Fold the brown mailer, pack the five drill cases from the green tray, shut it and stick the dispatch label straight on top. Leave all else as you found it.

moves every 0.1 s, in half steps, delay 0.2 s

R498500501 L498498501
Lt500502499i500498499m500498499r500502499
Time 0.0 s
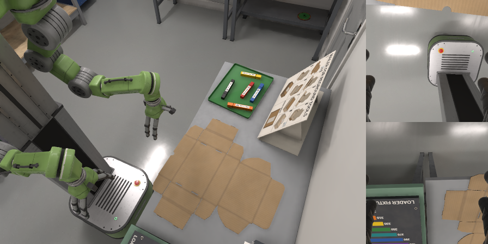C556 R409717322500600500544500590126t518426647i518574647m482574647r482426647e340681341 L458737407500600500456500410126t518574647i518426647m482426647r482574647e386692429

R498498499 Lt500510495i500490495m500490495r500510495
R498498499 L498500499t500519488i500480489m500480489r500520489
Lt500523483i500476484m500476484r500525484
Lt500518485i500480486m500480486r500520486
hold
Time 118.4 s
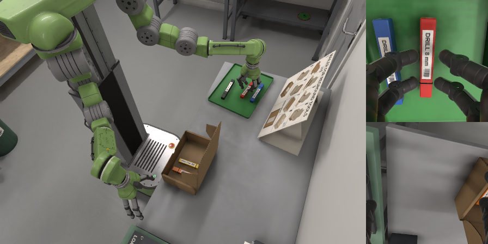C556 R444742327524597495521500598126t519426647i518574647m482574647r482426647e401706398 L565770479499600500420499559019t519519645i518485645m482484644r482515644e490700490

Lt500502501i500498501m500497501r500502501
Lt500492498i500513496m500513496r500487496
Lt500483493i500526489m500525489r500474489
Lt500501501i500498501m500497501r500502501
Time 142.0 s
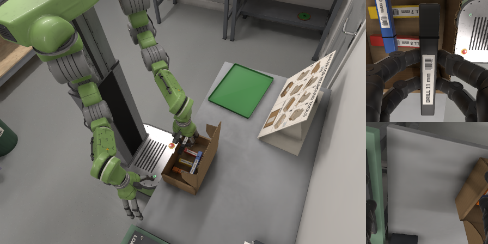C556 R444742327524597495521500598126t519426647i518574647m482574647r482426647e401706398 L485752392500600501410500544012t519515646i518487646m482487645r482516645e455694460

L503498482
hold
hold
hold
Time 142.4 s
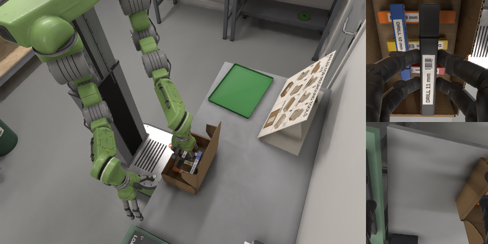C556 R444743327524597495521500598126t519426647i518574647m482574647r482426647e401706398 L485753376500600501410500544012t519515646i518487646m482487645r482516645e458690449

hold
hold
L501500502
hold
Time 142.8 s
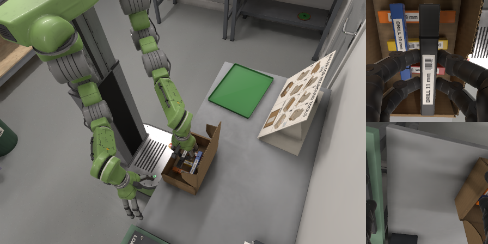C556 R444742327524597495521500598126t519426647i518574647m482574647r482426647e401706398 L485753377500600500410500544012t519515646i518487646m482487645r482516645e458690449

L499498504
hold
hold
L498538499
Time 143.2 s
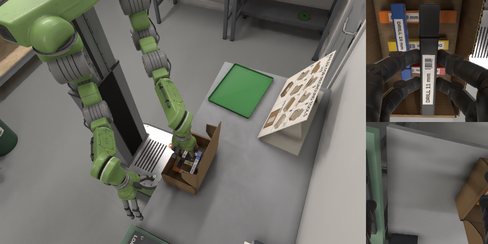C556 R444742327524597495521500598126t519426647i518574647m482574647r482426647e401706398 L485753377500600500410500544012t519515646i518487646m482487645r482516645e458691449

L499576498
L498584499
L498566499t500482492i500523489m500520491r500479491
L498538501t500494498i500508497m500507498r500493498
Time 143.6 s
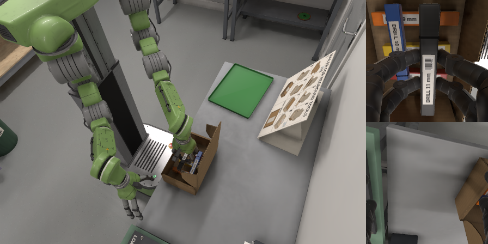C556 R444742327524597495521500598126t519426647i518574647m482574647r482426647e401706398 L485761376500600501410500544012t519515646i518487646m482487645r482516645e458693448

L499514504t500501500i500499500m500499500r500501500
Lt500501500i500499500m500499500r500501500
Lt500502500i500499500m500499500r500501500
Lt500502500i500498500m500498500r500502500
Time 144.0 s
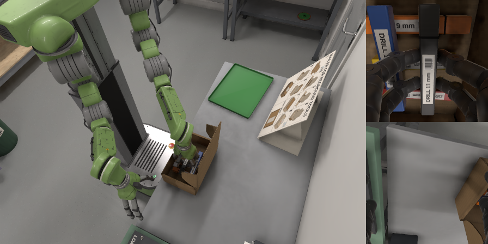C556 R444742327524597495521500598126t519426647i518574647m482574647r482426647e401706398 L485770376501600500410501544015t519517647i518486646m482486646r482517646e458696448

Lt500503500i500497500m500497500r500502500
Lr500502499
Lt500500499i500497500m500496500
Lr500499499
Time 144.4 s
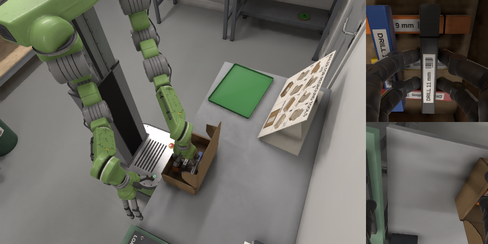C556 R444742327524597495521500598126t519426647i518574647m482574647r482426647e401706398 L485770376501600500410501544019t519520647i518484646m482485646r482520646e458696448

Lm500497500r500498500
Lm500497500
L499498502
L499480502i500499499m500498501
L499456502i500500499m500498501r500499500
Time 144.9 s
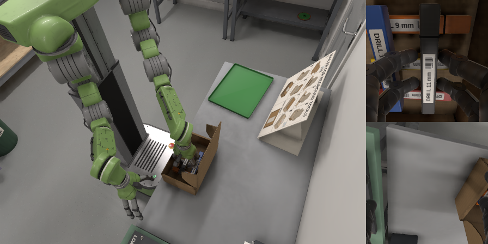C556 R444742327524597495521500598126t519426647i518574647m482574647r482426647e401706398 L485770376501600500410501544022t519520646i518482646m482483645r482520645e458697448

L497436503i500501500m500501501
L497428503500504500500t500502501i500497501m500498501r500502501e500478500
L497424503504520499500r500503501e501474490
L498424501511538497500t500502501r500503501e499468479
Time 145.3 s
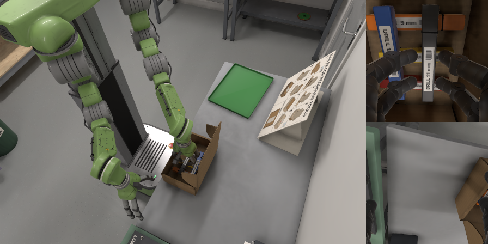C556 R444742327524597495521500598126t519426647i518574647m482574647r482426647e401706398 L485762376501600500410501544022t519520646i518481646m482481646r482519645e458694449

L498424501517562492500i500498500m500498500
L496426501522580489500t500501500
L496426501524588490500r500501500
R500498506500496500500t500503500i500497500m500497500r500503500 L495424503524590490500
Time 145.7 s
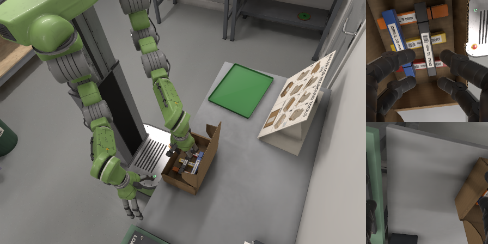C556 R444742327524597495521500598126t519426647i518574647m482574647r482426647e401706398 L484747376504600505425500566027t519522647i518479647m482479647r482521646e457688446

R508500523501482496500t500509500i500491500m500491500r500508500 L497424503522590489500
R516502540502466492500t500512500i500488500m500488500r500512500 L499426504522590489500
R520504549503456490500t500511500i500489500m500489500r500511500e498500506 L501426502524590488500e481478493
R522506549503454490500t500508500i500489500m500489500r500511500e497500512 L504426501522588487500
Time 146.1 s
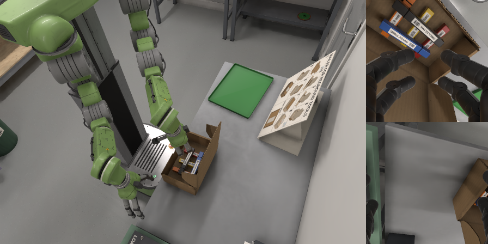C556 R445743329525597497515500599125t519429647i518570647m482570647r482430647e401706399 L484731376519597513480490597028t519522647i518478646m482478646r482522646e454682442

R522508548502456492500t500506500i500489500m500489500r500511500e498502506 L506428500522588489500e484474506
R520508547502456492500t500505500i500489500m500489500r500511500 L510430501524588490500
R520506547503456490500t500505500i500489500m500489500r500511500e499502504 L515430498524588488500e491486510
R520510549505456491500t500507500i500489500m500489500r500511500 L521432498522588487500e496504507
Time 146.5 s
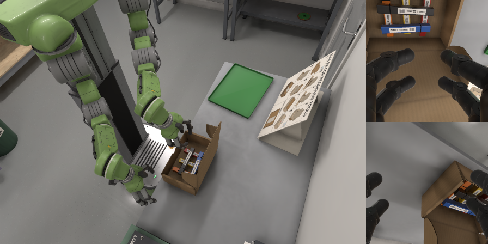C556 R450744339530595507483498599098t519442647i518556647m482556647r482444647e400706402 L486716376535593511541474588028t519522647i518478646m482478646r482522646e450678442

R520510549503456490500t500508500i500488500m500489500r500511500e498492506 L529436493522588489500
R522510549503454490500t500509500i500488500m500488500r500511500 L539442488522590489500
R520510547503456490500t500509500i500488500m500488500r500512500 L550454483522590489500
R520512547505456491500t500509500i500488500m500488500r500512500 L558472478522588489500
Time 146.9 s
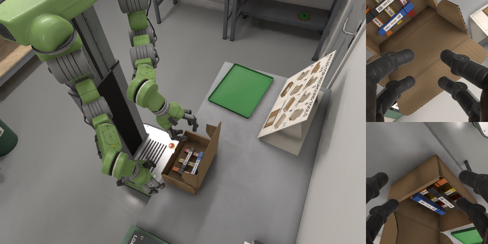C556 R454746349532593519452498588077t518450647i518543647m482543647r482457647e400706403 L490702374546589499581459541028t519522647i518478646m482478646r482522646e449678444

R520512547505456491500t500508500i500488500m500488500r500512500 L563488476520582489500
R520512547503456490500t500511500i500494500m500494500r500507500 L561498475515570490500
R520514547503456490500t500512500i500494500m500494500r500506500 L556508478508544494500
R517512544502458492500t500512500m500496500r500504500 L546514482503518497500
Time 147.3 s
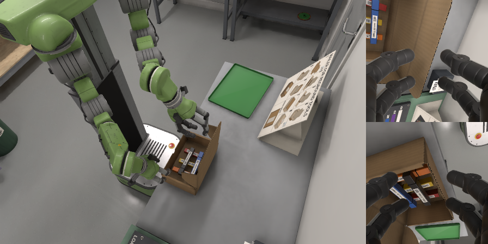C556 R458748357530591530429500571055t518460647i518531647m482531647r482469647e400704404 L501695370547587485586451487028t519522647i518478646m482478646r482522646e455681442

R509506529502474494500t500502499i500495499m500495499r500505499 L528510489
R503502513t500505498i500490497m500489497r500511497
Rt500504500i500499500m500499500r500501500
R498498501500500500500t500506499i500496499m500496499r500504499
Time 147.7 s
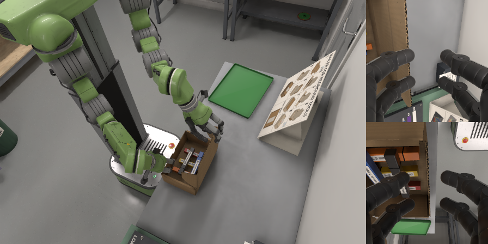C556 R462751367524588540411504545034t518473647i518523647m482523647r482477647e401703403 L512697364545587478578450461028t519522647i518478646m482478646r482522646e461682440

Rt500499501i500504501m500505501r500495501
Rt500501501
Rt500500501
hold
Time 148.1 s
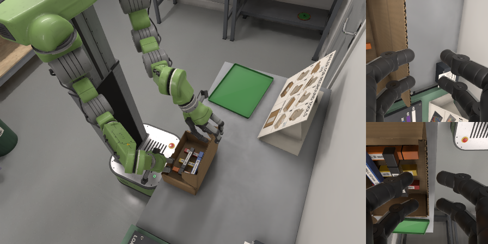C556 R462751367524588541411504545025t518477646i518519646m482519646r482481646e401703403 L512697364545586478577450461028t519522647i518478646m482478646r482522646e461682441

R499498504
hold
R501498504
hold
hold
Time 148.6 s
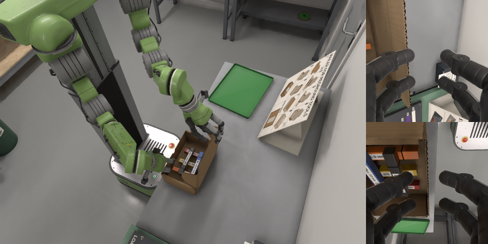C556 R462751367524588541411504545029t518477647i518522646m482522646r482478646e401703403 L512698364545587478577450462028t519522647i518478646m482478646r482522646e461682441

hold
R499498504 L499498504
R500498506 L502498509 B500498500
R505498512 L505498512 B499496500
R506498514 L506500514 B499493500
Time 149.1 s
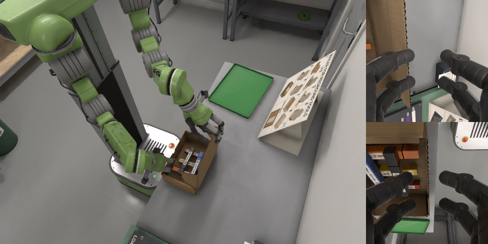C556 R463751367524588541411504545029t518477647i518522646m482522646r482478646e401704403 L512697364545587478577450462028t519522647i518478646m482478646r482522646e461682441

R508500515 L508500517 B498491500
R512500518 L511498520 B498489500
R515498521 L513498520 B497487500
R516498525 L516498525 B497486500
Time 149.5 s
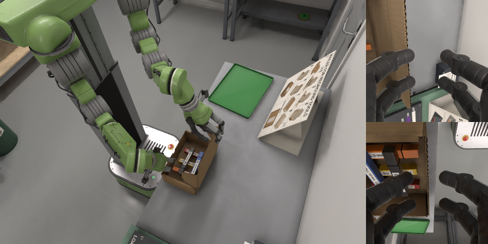C556 R463751368524588541411504545029t518477647i518522646m482522646r482478646e399704402 L512698365545586478577450461028t519522647i518478646m482478646r482522646e460683440

R515498527 L517498528 B497485500
R517498528 L517498529 B497484500
R519498528 L517498528 B497484500
R517498528 L519498528 B497485500
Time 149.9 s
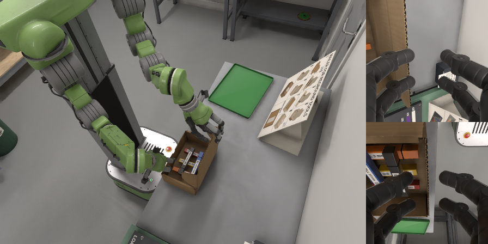C556 R462751367524588541411504545029t518477647i518522646m482522646r482478646e395705398 L512698365545586478577450462028t519522647i518478646m482478646r482522646e458685438

R516498525 L517498528 B497485499
R518498526 L517498528 B497486499
R514500525 L514500525 B498487500
R513498522 L513498520 B498489500
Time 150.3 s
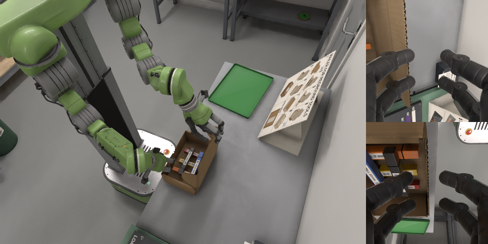C556 R462751367524588541411504545029t518477647i518522646m482522646r482478646e391707394 L512697364545586478577450461028t519522647i518478646m482478646r482522646e455686436

R512498518 L512498518 B498490500
R508498515 L508498515 B498492500
R503498511 L505498512 B499495500
L502498509 B500497500
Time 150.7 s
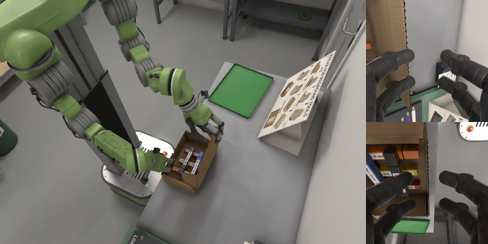C556 R462751367524588541411504545029t518477647i518522646m482522646r482478646e388708390 L512697364545587478577450461028t519522647i518478646m482478646r482522646e454687434

R501500504
hold
hold
hold
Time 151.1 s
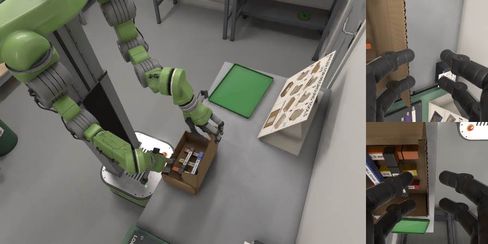C556 R462751367524588541411504545029t518477647i518522646m482522646r482478646e387708389 L512697364545586478577450461028t519522647i518478646m482478646r482522646e453687433

hold
R501524511t500502499i500498500m500498500r500502500 L488528507499500502500
R505550520t500507498i500493498m500492498r500508498 L480560511501500504500t500499500
R506562524t500502500i500498500m500498500r500502500 L485570510502500507500t500496499i500505499m500505499r500495499
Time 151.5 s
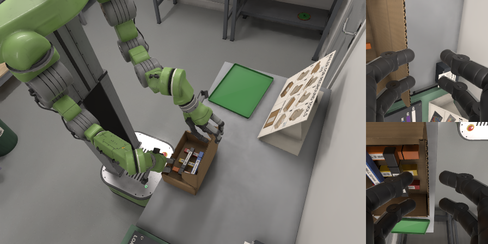C556 R462752367524588541411504545029t518477647i518522646m482522646r482478646e387708389 L512698364545586478577450462028t519522647i518478646m482478646r482522646e453687433

R506558522t500506499i500492498m500492498r500508498e495528505 L494562507504500509500t500499500i500501500m500501500r500499500e498512508
R504538516t500502501i500499501m500499501r500501501e497516503 L497560503506500510500e503516505
R500514506t500504500i500498501m500498501r500503501 L497558503504500509500t500498501i500501501m500501501r500499501
R498502501t500503501i500499502m500498502r500502502 L497536503t500495500i500504500m500504500r500496500
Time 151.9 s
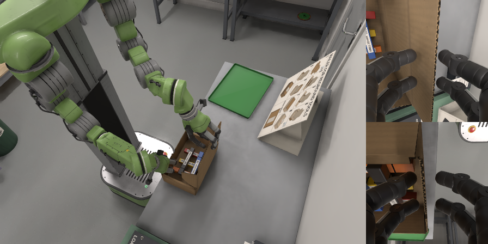C556 R464764371524588541411503545018t518483646i518516645m482517645r482484645e386713390 L509712365540589480580455460024t519520646i518480646m482480646r482520646e451693437

R498502501t500504501i500497501m500497501r500503501 L497516503500500500500i500505500
Rt500504500i500496500m500495500r500505500 L497504503499500496500t500494500i500505500m500505500r500495500
Rt500505500i500495500m500494500r500506500 L497504503496500491500t500495500i500505500m500505500r500495500
Rt500500499i500495500m500494500r500506500 L492506506485500473500t500495500i500505500m500505500
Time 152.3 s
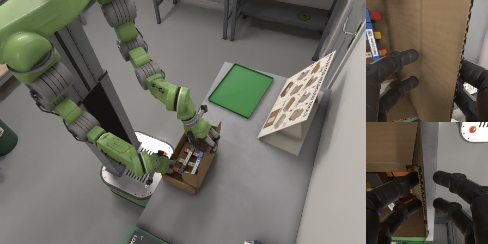C556 R464766372524588541411504545012t518487647i518514647m482514647r482486647e386713390 L509719365538591481581458460017t519516647i518483647m482483646r482517646e451696438

Ri500495500m500495500r500503500 L485508508475500454500t500495500i500505500m500505500r500495500
Ri500495500m500494500r500500499 L483508510470500442500t500495500i500505500m500505500r500495500
Ri500495500r500499499 L485508510469500438500t500500499i500499500m500499500r500495500
Rt500508497i500488494m500488494r500515493 L489512509469498438500t500500499m500499500r500495500
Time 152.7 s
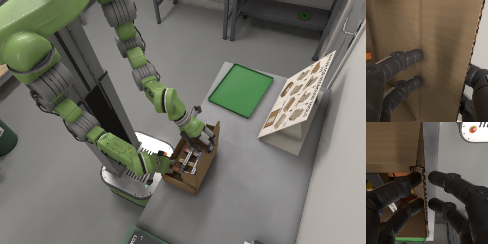C556 R464766371524588541411504545006t518487646i518509647m482508647r482490647e386713390 L508720366557577471569436466008t519512647i518488647m482488647r482512647e444705444

Rt500518492i500477486m500478485r500529485 L492514508469498438500t500496499i500503499m500503499r500499500
Rt500524487i500471479m500470478r500538477 L494516507471500438500t500486495i500517494m500517494r500487494
Ri500473481 L495514505477500448500i500518493m500518493r500485493
Rt500521488m500471480r500535478 L499506504494500490500t500497498i500504498m500504498r500496498
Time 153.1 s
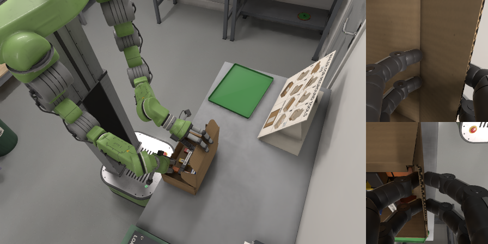C556 R464766372524588541411504545000t518489646i518503645m482504645r482490646e386713390 L506721367583539459535408484008t519512647i518488647m482487647r482510647e433719461

L504494501514500533500t500504501i500495501m500495501r500502501
R498498501500498500500t500521489 L506486500528500557500t500506501i500494501m500494501r500503501
L505480497534502565500t500505500i500493501m500493501r500504500
L498466499532502565500t500504500i500495501m500495501r500504500
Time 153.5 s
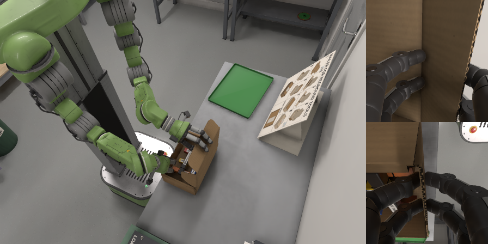C556 R464766372524588541411504545000t518490645i518503644m482504645r482491646e386713390 L506721367582541460537409483007t518512647i518489646m482489646r482510647e432721464

L491448502528500557500t500505500i500494500m500494500r500507500
L486430506523500546500i500497500m500497500r500507500
L485422510516500533500t500495500i500504500m500504500r500496500
L487430511509500519500m500505500r500495500
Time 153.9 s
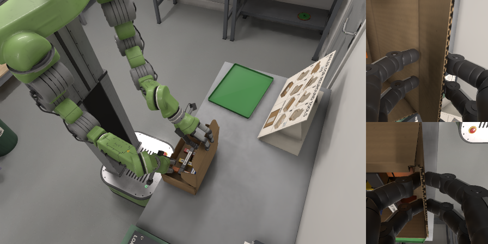C556 R464766372524588541410504544000t518490645i518503645m482504645r482491646e386713390 L506717367559575471568434467017t518517647i518483647m482483647r482514647e441707447

L489444509m500505500
L492468506t500494500i500506500m500505500r500494500
L497486503t500494500i500506500m500505500r500494500
Lt500494500i500506500m500505500
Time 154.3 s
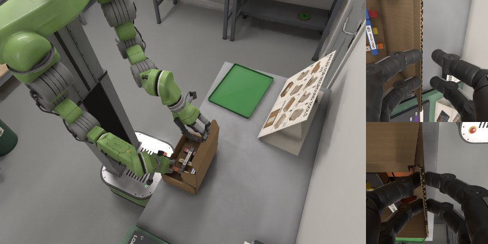C556 R464766372524588541410504544000t518490645i518503645m482504645r482491646e386713390 L503702369547585477577448463009t519512647i518487647m482486647r482512647e446695440

Lt500495500i500506500m500505500r500495500
Lm500505500
Lt500495498i500506498m500505498r500495498
Lt500491496i500513494m500511495r500488495
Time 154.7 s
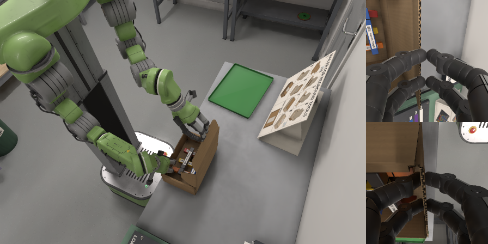C556 R464766372524588541410504544000t518490645i518503645m482504645r482491646e386713390 L503702369546586477577448462000t519506648i518492648m482491647r482506647e446694440

Lt500488494i500517491m500515492r500484492
Lt500481489i500528483m500526485r500473484
hold
Lt500480488i500530482m500529483r500471482
Lt500479487i500532480m500530481r500470480
hold
Lt500479487i500532479m500530481
Lt500478486i500533478m500531480r500469478
Li500534478r500468478
Lt500477486i500534477m500532479
Li500535476m500533478r500467477
Li500534477m500532479r500468478
Lt500478486
hold
Lt500477486
Rt500521488m500471481r500535477 Li500535477m500533479
Lm500532479
Lt500478486i500534477
Li500534478m500532480
Li500534477m500532479
Lt500477486i500535477
hold
Li500534477
Lt500478486i500534477
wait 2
Lt500477486i500535477m500533479
hold
L502514501502500501500i500534477m500532479
L505532497501500502500t500478487i500534478m500531480r500469479
L498536501
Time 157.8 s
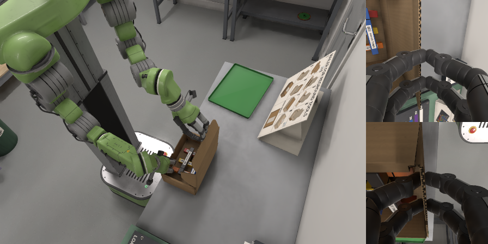C556 R464766372524588541410504544000t518491645i518503645m482504645r482491646e386713390 L503702369546586477577448462000t519503646i518494647m482494646r482503646e446694440

L483528510499500502500t500477486i500534478m500532479r500468478
L471534517t500478486i500533478m500531480r500469479
R498498501t500518490i500477485m500475485r500531481 L466542520
Rt500508497i500490495m500489495r500514494 L469550516t500476485i500535476m500533478r500467477
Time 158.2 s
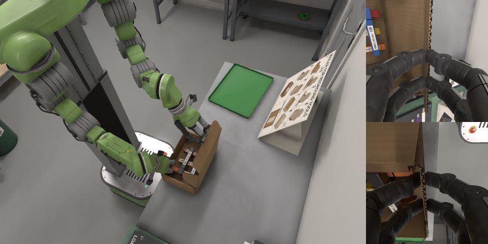C556 R464766372524588541410504544000t518491645i518503645m482504645r482491646e386713390 L502707369545586477577449462000t519503646i518494647m482494646r482504646e446696441

Rt500499500i500500501m500501500r500500501 L475556514
Rt500499500i500501500r500499500 L485562510t500478487i500532479m500530481r500470480
R498496501t500498499i500501499m500501499r500499499 L490564506t500482490i500527485m500525486r500475485
R495464488t500499499i500502499m500501499r500499499 L502562501t500486493i500521489m500519490r500481490
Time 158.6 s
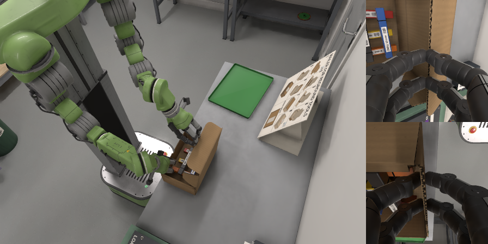C556 R464765371524588541410504544000t518490646i518504645m482505646r482490647e386713390 L495716372545586477578449462000t519503646i518494647m482494646r482503646e441702447

R489424470t500496500i500505500m500505500r500496499e511490489 L511554497t500490495i500517492m500515493r500485492e498512508
R493422436t500490501i500515501m500515501r500490500 L504502501i500518491m500516492r500484492
R502448403t500492501i500517501r500491500 L490436508t500489495i500519491m500517492r500483491e504484486
R518470387t500496501i500511501 L495402503t500487494i500521490m500519491r500481490e512472470
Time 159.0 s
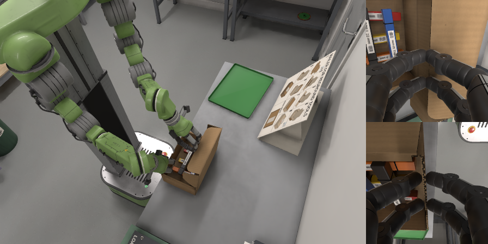C556 R463758369524588541410504544005t518487645i518507645m482507645r482488646e387712389 L496728372545587478578450462000t519504646i518493647m482494646r482504647e440707450

R537482386496500501500t500499501 L512406493t500486493i500521489m500519490r500481489
R559490392488502499500t500494500i500506500m500507500r500493500 L526430486501500498500t500493495i500514492m500513493r500488493
R573494400480502497500t500488500i500511500m500512500r500488500 L533454486499500496500t500508499i500496497m500496498r500506498
R584496411476504496500t500484500i500516500m500516500r500484500 L535470487498500493500t500520500i500481499m500482500r500521500
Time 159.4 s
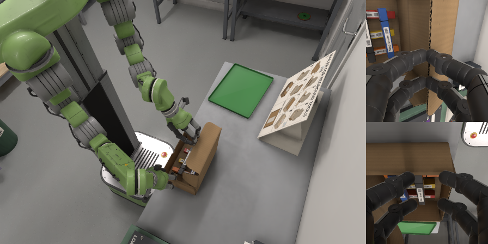C556 R465751350524588541410504544026t518479646i518521646m482520646r482480646e399706376 L495715372545586477578450462000t519504647i518494647m482493646r482504647e442701445

R594500422474504495500t500485500i500515500m500516500r500485500 L534474489496500493500i500478501m500479501r500523501
R603506435475504493500 L522480494t500516501
R610510447475504493500i500506500r500494500
R614516463475504493500m500502500 Lr500503500
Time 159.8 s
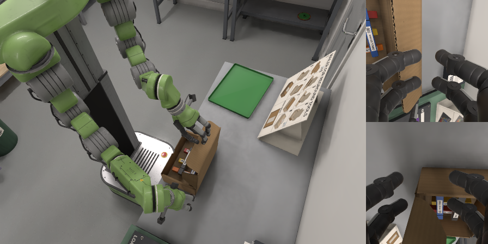C556 R484751326526592528411511544056t518464647i518535646m482535646r482465647e413703363 L503706368548584477576446463023t519520647i518481646m482481646r482519646e446697440

R614518477475504493500
R581512491481504495500
R535502499489502495500
hold
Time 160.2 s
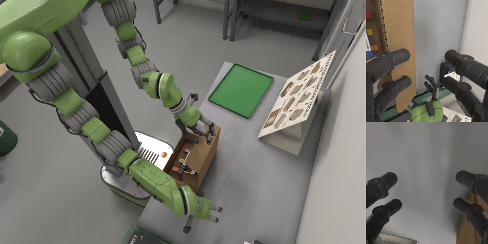C556 R507754316529595513412521543066t518459646i518541646m482541646r482459647e428698357 L505705368549584476575446463039t519528647i518473647m482473647r482528647e446696440

hold
hold
hold
R501502504
